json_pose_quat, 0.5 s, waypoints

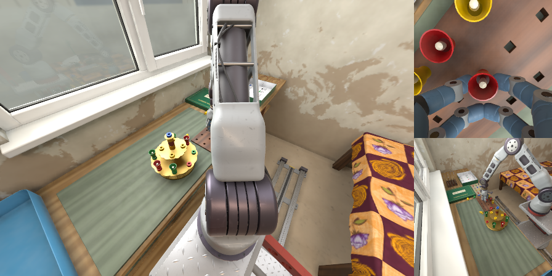R 607 -420 55, 0 1 -100, 71 71 1, 18, tips 18 -17 145, 18 17 145, -18 5 141, -18 -4 140. Base. Head -53 45. Camera 252 125 623, 43 -56 -71, -80 -60 0
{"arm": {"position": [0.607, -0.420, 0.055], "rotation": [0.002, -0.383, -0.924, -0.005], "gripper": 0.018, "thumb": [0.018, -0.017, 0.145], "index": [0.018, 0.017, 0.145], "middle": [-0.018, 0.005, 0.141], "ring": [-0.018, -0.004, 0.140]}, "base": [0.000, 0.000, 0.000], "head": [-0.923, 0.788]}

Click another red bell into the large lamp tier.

{"arm": {"position": [0.661, -0.372, 0.117], "rotation": [0.001, -0.343, -0.939, -0.004], "gripper": 0.002, "thumb": [0.018, 0.020, 0.121], "index": [0.018, -0.033, 0.107], "middle": [-0.018, -0.031, 0.111], "ring": [-0.018, 0.032, 0.112]}}
